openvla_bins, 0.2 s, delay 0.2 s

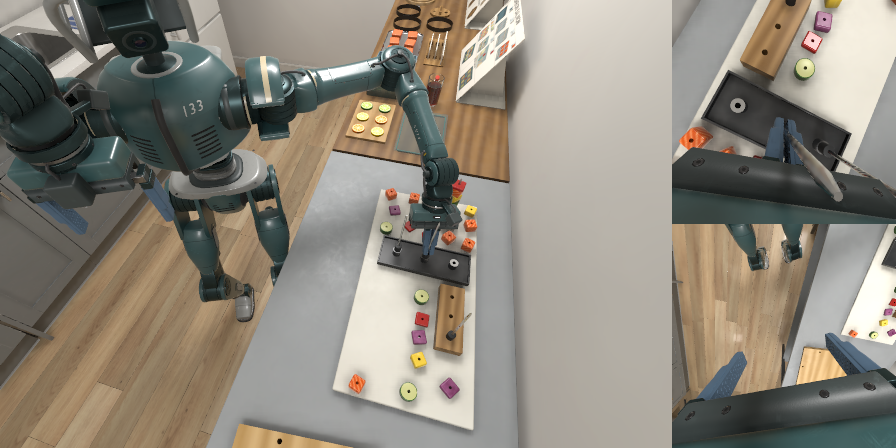R -302 -9 462, 1 58 81, 98 -15 9, 110. L 237 65 838, 0 87 49, -100 -1 3, 4. Base. Camera 1659, -1 -58 -81

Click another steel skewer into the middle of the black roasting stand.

128 128 128 128 128 128 255 128 128 129 128 127 128 51 128 128 128
